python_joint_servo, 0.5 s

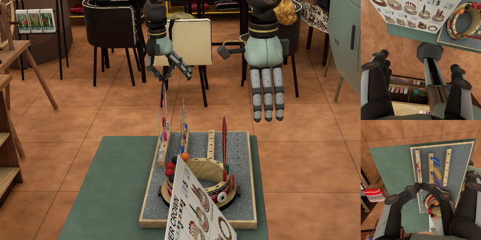R joints 112 42 -132 67 -73 26 -60, 605 -437 1065, -5 1 -100, -99 13 5, 0, tips 0 -8 143, 23 93 137, 0 5 146, -23 93 136. L joints 151 44 -121 131 -75 41 -100, 387 214 1258, 0 0 -100, 0 -100 0, 126, tips 0 76 145, 23 -74 147, 0 -74 147, -23 -74 147. Torso joints 847. Base. Camera 588 1218 1727, -2 -89 -45, -100 5 -5
right.servo_j([1.947, 0.733, -2.309, 1.176, -1.271, 0.462, -1.043])
right.gripper.move(0.000)
right.move_thumb(0.000, -0.008, 0.143)
right.move_index(0.023, 0.093, 0.137)
right.move_middle(0.000, 0.005, 0.146)
right.move_ring(-0.023, 0.093, 0.136)
left.servo_j([2.631, 0.775, -2.109, 2.280, -1.306, 0.707, -1.744])
left.gripper.move(0.126)
left.move_thumb(0.000, 0.076, 0.145)
left.move_index(0.023, -0.074, 0.147)
left.move_middle(0.000, -0.074, 0.147)
left.move_ring(-0.023, -0.074, 0.147)
torso.move(0.847)
base.move(0.000, 0.000, 0.000)

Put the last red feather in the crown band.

right.servo_j([2.013, 0.783, -2.233, 1.402, -1.327, 0.393, -0.887])
right.move_thumb(0.000, 0.014, 0.131)
right.move_index(0.023, 0.080, 0.144)
right.move_middle(0.000, -0.029, 0.121)
right.move_ring(-0.023, 0.080, 0.144)
left.servo_j([2.629, 0.776, -2.111, 2.277, -1.306, 0.706, -1.747])
